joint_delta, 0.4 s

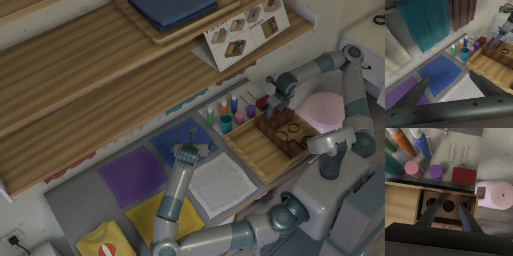R joints 111 49 -92 129 -82 91 -93, 497 -219 69, 20 -2 -98, -11 -99 0, 62. L joints 105 69 -67 126 -77 72 -161, 532 244 230, 51 -50 -70, -70 -71 0, 128. Torso joints 548. Base. Camera -301 830 1588, 52 -36 -78, -65 -75 -8

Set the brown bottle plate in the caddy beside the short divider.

R491501496505488495503494
